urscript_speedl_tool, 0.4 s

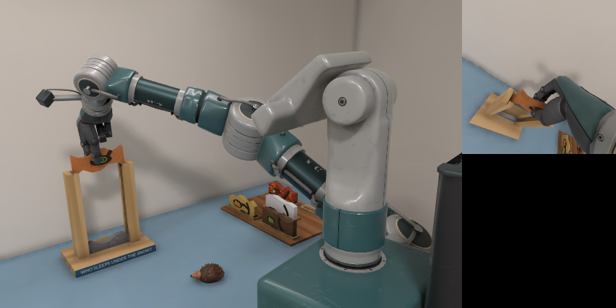R -324 264 936, 6 100 7, -53 -3 85, 10, tips 15 32 125, 25 55 127, 6 57 125, -10 43 56, -22 42 51. Base. Camera 516, -1 27 96, 100 3 0

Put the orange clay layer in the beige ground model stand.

speedl(in_tool([0.002, -0.001, 0.011, 0.00, 0.00, 0.00]), a=5)
rq_move(255)
set_thumb([0.000, 0.000, 0.000])
set_index([0.000, 0.000, 0.000])
set_middle([0.000, 0.000, 0.000])
set_ring([0.000, 0.000, 0.000])
set_little([0.000, 0.000, 0.000])
set_base([0.000, 0.000, 0.000])
